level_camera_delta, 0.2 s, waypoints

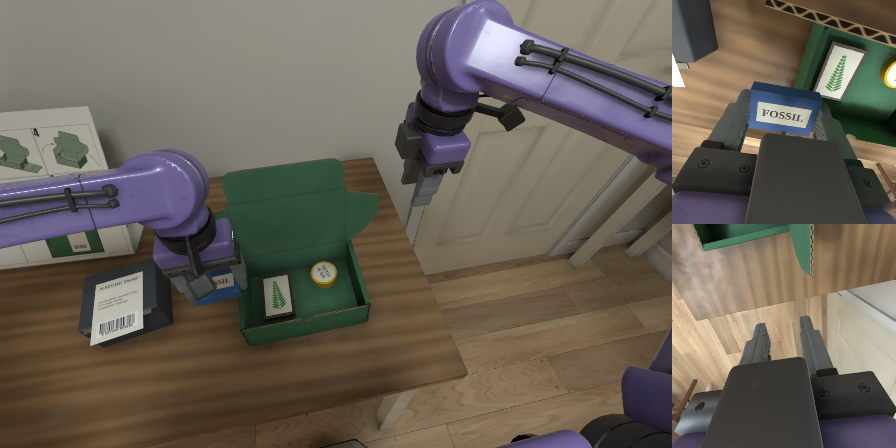R 125 340 367, -3 100 9, -20 -9 97, 36. L -190 448 259, -1 100 0, 97 1 26, 68. Base. Camera 572, 0 76 65, 100 0 0

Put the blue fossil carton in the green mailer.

R500500500500500500500 L591504510500504499497 B500500500
